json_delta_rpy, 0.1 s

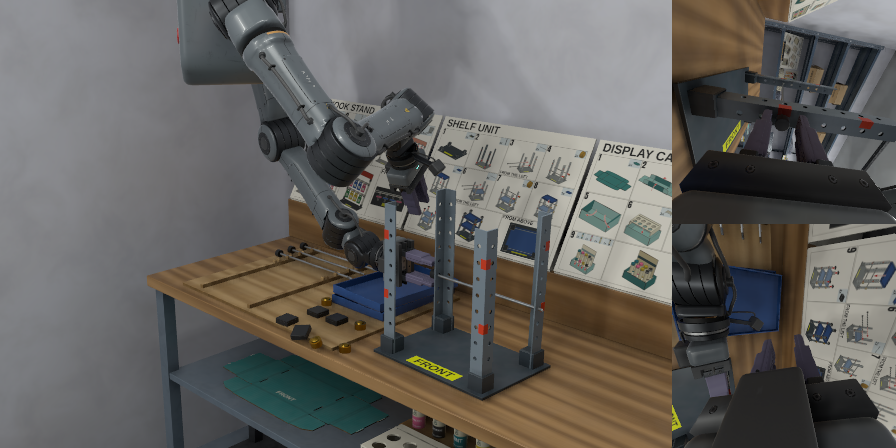R 402 -57 236, 31 39 -87, 54 68 50, 30. L 407 -209 129, 60 -80 1, -1 0 100, 34. Base. Camera 76 -1937 754, 7 96 -28, 100 -8 -1

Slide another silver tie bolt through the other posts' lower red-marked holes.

{"left": {"position": {"x": -6.1, "y": 8.1, "z": -0.3}}}
